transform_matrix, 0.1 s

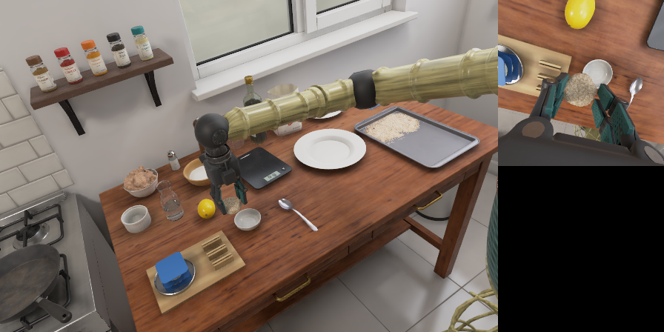R 768 -22 1006, 0 0 -100, -51 -86 0, 53. Base. Camera 292 495 1632, 48 -64 -60, -85 -49 -16
matrix: 0.858 -0.514 -0.005 0.768 -0.514 -0.858 0.004 -0.022 -0.006 -0.001 -1.000 1.006; gripper: 0.053
base: 0.000 0.000 0.000

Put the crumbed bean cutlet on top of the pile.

matrix: 0.861 -0.508 0.004 0.790 -0.508 -0.861 0.009 0.034 -0.001 -0.009 -1.000 1.006
